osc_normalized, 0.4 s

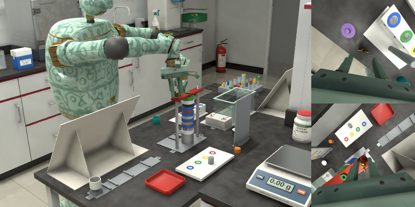R 523 -89 275, 15 -15 -98, -71 -70 0, 27. L 393 404 73, 1 0 -100, 15 -99 0, 55. Base. Camera 1000 -1519 794, -35 87 -35, 93 37 -3

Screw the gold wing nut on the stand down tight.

[-0.017, -0.011, 0.135, 0.039, 0.030, 0.000, 0.59, 0.000, 0.000, 0.000, 0.000, 0.000, 0.000, 0.00, 0.000, 0.000, 0.000]
